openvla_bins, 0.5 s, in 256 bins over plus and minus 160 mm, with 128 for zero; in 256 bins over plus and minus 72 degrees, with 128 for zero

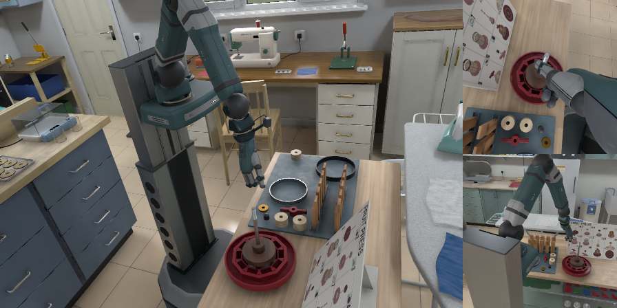R 113 61 1084, 69 47 54, -47 87 -16, 0, tips 65 96 80, 22 66 96, 5 69 102. Base. Camera 1699, -14 -84 -53

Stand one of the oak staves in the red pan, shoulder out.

146 107 166 139 134 135 0 128 128 128 128 125 126 128 125 126 128 128 128
